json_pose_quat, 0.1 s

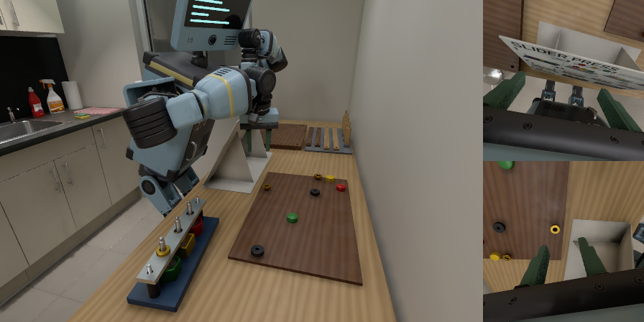R 406 -270 197, -5 17 -98, -96 -29 -1, 45. L 289 76 312, 0 0 -100, 0 -100 0, 110. Base. Camera 583 -1018 478, -28 88 -39, 96 29 -3
{"right": {"position": [0.406, -0.270, 0.197], "rotation": [0.056, -0.800, 0.593, 0.071], "gripper": 0.045}, "left": {"position": [0.289, 0.076, 0.312], "rotation": [0.000, -1.000, 0.000, -0.001], "gripper": 0.110}, "base": [0.000, 0.000, 0.000]}

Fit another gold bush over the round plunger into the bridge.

{"right": {"position": [0.420, -0.223, 0.189], "rotation": [0.063, -0.806, 0.583, 0.077]}}
